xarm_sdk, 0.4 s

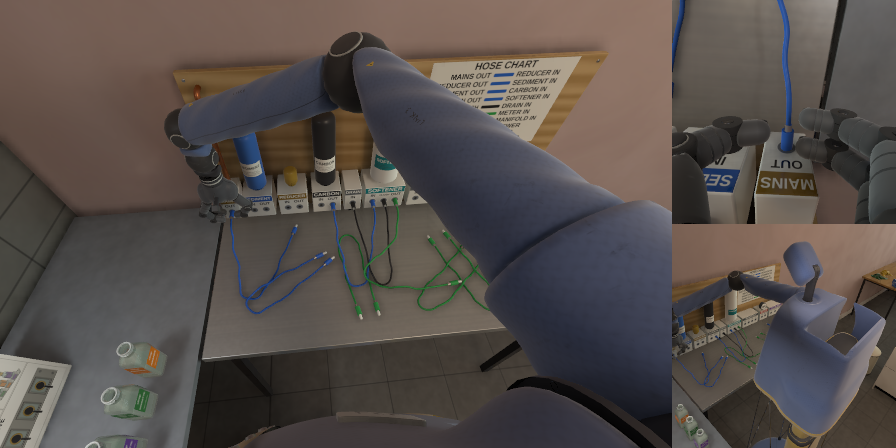R 822 228 120, 9 -1 -100, 5 100 0, 24, tips 0 -24 159, 15 23 160, -15 22 160. Base. Head -9 51. Camera 135 -11 884, 62 -10 -78, -16 -99 0
arm.set_servo_cartesian([822.2, 227.6, 119.8, -179.9, 5.2, 176.9])
arm.set_gripper_position(135)
arm.move_thumb(0.0, -24.2, 158.5)
arm.move_index(15.2, 22.6, 160.4)
arm.move_middle(-15.2, 22.4, 160.1)
base.move(0.0, 0.0, 0.0)
head.move(-9.0, 51.0)

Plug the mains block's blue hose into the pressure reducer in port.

arm.set_servo_cartesian([808.9, 128.7, 127.0, -180.1, 3.9, 170.7])
arm.set_gripper_position(139)
arm.move_thumb(0.0, -24.5, 158.6)
arm.move_index(15.2, 22.8, 160.5)
arm.move_middle(-15.2, 22.6, 160.0)
base.move(0.1, 0.1, 0.0)
head.move(-8.9, 51.1)
